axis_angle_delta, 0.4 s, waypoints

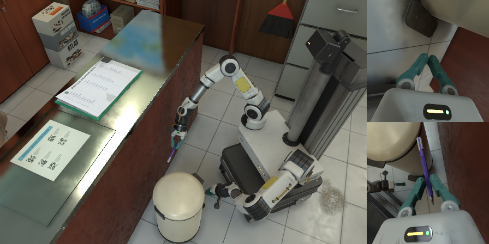R 496 -210 407, 46 49 -74, 73 -68 0, 8. L 367 -24 125, 43 -47 -77, 52 -57 64, 0. Camera 783 608 1652, -24 -59 -77, -93 36 1

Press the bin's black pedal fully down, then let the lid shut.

right position: 0.0 0.0 0.0; gripper: 0.0
left position: 4.9 -0.4 -4.2; rotation: 0.48 0.48 0.73 0.2
